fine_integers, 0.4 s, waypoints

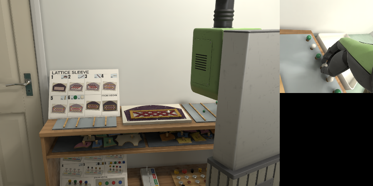R 486 -520 35, 0 -5 -100, 26 -97 4, 8, tips 16 35 125, 24 58 125, 6 59 126, -10 41 61. Base. Camera -594 665 548, 85 -45 -27, -47 -88 0
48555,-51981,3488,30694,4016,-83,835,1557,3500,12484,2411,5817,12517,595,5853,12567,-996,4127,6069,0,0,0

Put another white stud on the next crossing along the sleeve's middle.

48873,-50903,5976,30724,4007,-57,0,1596,4115,12252,2366,5600,12454,581,5474,12422,-994,4129,6089,1,0,-7
